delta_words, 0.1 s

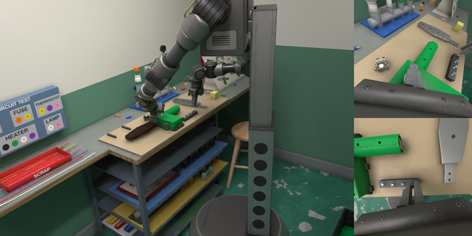R 43 719 1767, -18 98 10, 49 0 87, 8. L -164 718 1698, 19 60 78, 97 1 -24, 0. Base. Camera 797, -3 41 91, 100 8 0

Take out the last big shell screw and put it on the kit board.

R left 1 down 6 tipaway 1 ccw 1 tipleft 1 close 8 L down 9 near 4 tipnear 1 B500500500
